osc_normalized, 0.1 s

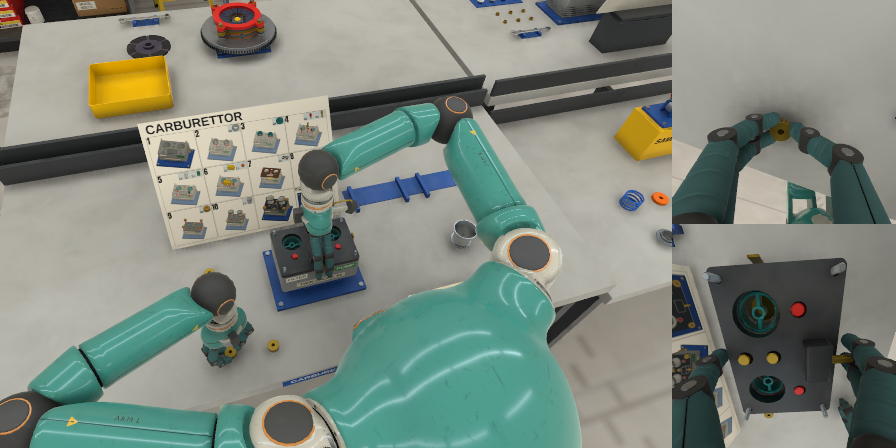R 408 -47 113, 0 1 -100, -94 34 0, 124, tips 0 -71 145, 12 70 147, -12 70 147. L 347 204 19, -1 1 -100, 7 -100 -1, 10, tips 0 13 145, 12 -12 147, -12 -15 147. Base. Camera -35 287 932, 45 -40 -80, -60 -80 6

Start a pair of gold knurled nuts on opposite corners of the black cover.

[0.000, 0.000, 0.034, 0.000, 0.000, 0.000, -0.97, 0.000, 0.000, 0.000, 0.000, 0.000, 0.000, 0.000, 0.000, 0.000, 0.000, 0.000, 0.000, 0.000, 0.000, 0.000, 1.00, 0.000, 0.000, 0.000, 0.000, 0.000, 0.000, 0.000, 0.000, 0.000, 0.000, 0.000, 0.000]
